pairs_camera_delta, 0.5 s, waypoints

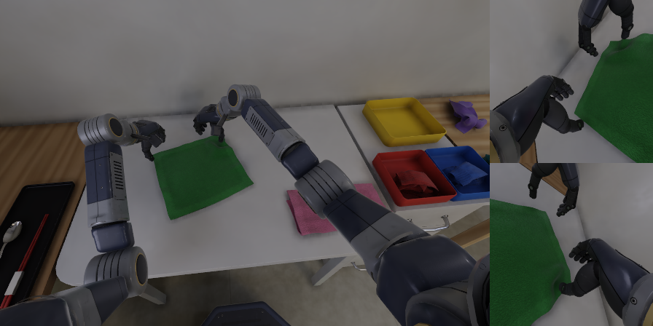R -117 -96 783, -3 50 86, -90 -39 20, 61, tips 15 9 124, 21 84 125, 4 84 125, -13 85 122, -28 87 109. L -284 -48 738, -5 54 84, -20 82 -54, 60, tips 15 -9 125, 21 -84 125, 4 -84 125, -12 -85 122, -28 -87 109. Base. Head -6 52. Camera 1371, 0 -62 -78

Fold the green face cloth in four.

R: position x=+60 y=+30 z=-42 rotation rx=-7.2 ry=+19.0 rz=+27.5 grip=-1 thumb thumb_x=+0 thumb_y=+1 thumb_z=+0 index index_x=+0 index_y=+0 index_z=+0 middle middle_x=+0 middle_y=+0 middle_z=+0 ring ring_x=+0 ring_y=+0 ring_z=-1 little little_x=+0 little_y=+0 little_z=+0 | L: position x=+38 y=+61 z=-59 rotation rx=-3.3 ry=-18.0 rz=-29.4 grip=+1 thumb thumb_x=+0 thumb_y=+0 thumb_z=+0 index index_x=+0 index_y=+0 index_z=+0 middle middle_x=+0 middle_y=+0 middle_z=+0 ring ring_x=-1 ring_y=+0 ring_z=+0 little little_x=+0 little_y=+0 little_z=+0 | base forward=+0 left=+0 turn_left=+0.0
